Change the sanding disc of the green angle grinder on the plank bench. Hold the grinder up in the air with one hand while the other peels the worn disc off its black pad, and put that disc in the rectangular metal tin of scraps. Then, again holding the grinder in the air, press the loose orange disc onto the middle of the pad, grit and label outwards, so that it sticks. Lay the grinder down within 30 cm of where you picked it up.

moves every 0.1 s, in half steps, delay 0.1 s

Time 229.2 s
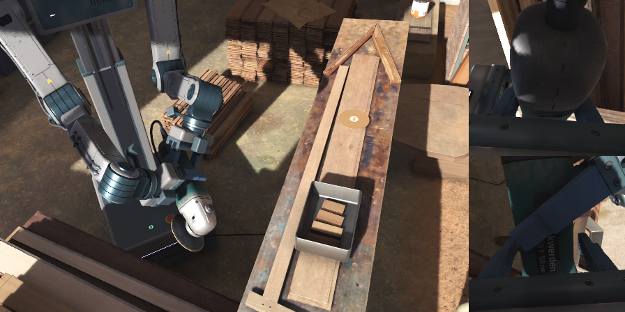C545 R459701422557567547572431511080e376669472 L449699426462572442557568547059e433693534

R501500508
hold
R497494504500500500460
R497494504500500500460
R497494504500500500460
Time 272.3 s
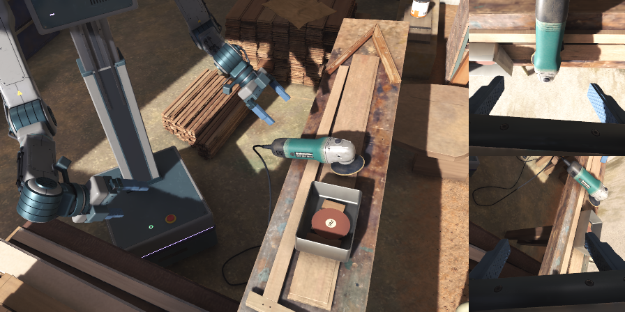C545 R427690405559565548570429511099e356671460 L519707497566567466546499589110e458695600

hold
hold
hold
hold
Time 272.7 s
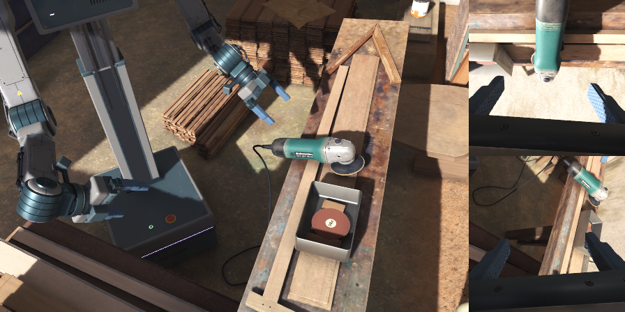C545 R427690405559565548570429511099e356671460 L519707497566567466546499589110e458695600

done
